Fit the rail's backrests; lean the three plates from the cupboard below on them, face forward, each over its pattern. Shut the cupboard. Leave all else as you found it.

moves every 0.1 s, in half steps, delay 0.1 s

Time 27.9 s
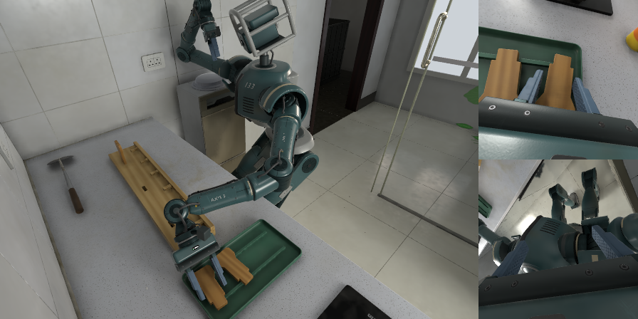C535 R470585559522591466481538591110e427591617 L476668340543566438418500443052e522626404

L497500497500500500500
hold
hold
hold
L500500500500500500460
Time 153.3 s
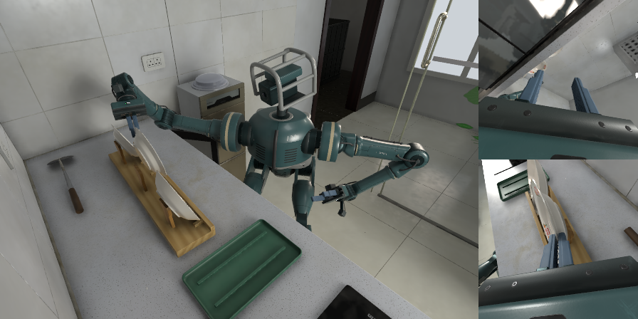C535 R405620453531561427409497459004e407645537 L571696453420464453555425463050e667661470

hold
hold
R502496501
R501496498
hold
R500498500
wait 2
R498516499501504498500
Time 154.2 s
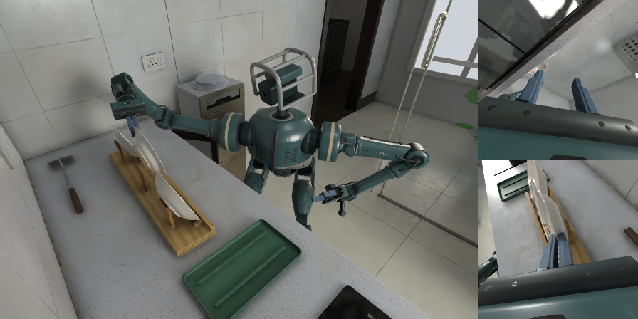C535 R405620453531561427409497460004e407645536 L571696453420464453555425463050e667661470

R495534497504508498500
R493538496505508496500
R493528496506504494500
R492520493505502491500
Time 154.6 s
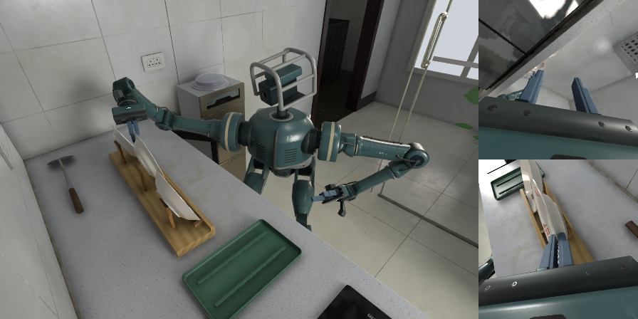C535 R404625453528563427407500464004e406648538 L571696453420464453555425463050e667661470

R492516493506500490500
R492512493506500490500
R492512493507500492516
R496510495505500496500
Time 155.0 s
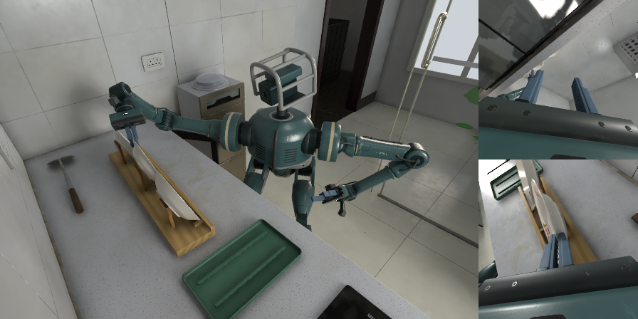C535 R402629451532564430407508464004e406648538 L571696453420464453555425463050e667661470

hold
hold
hold
hold
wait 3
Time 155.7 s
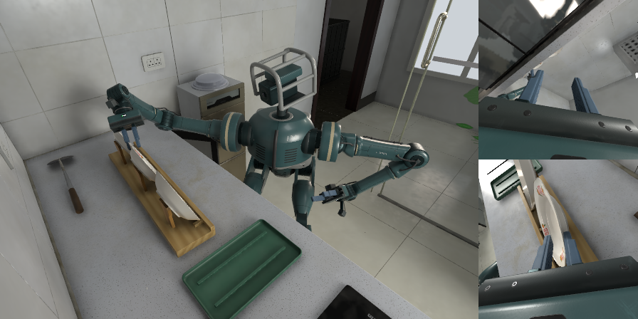C535 R402630451533565432407510465020e406648537 L571696453420464453555425463050e667661470

hold
R500502500
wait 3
R494486515
R487472532
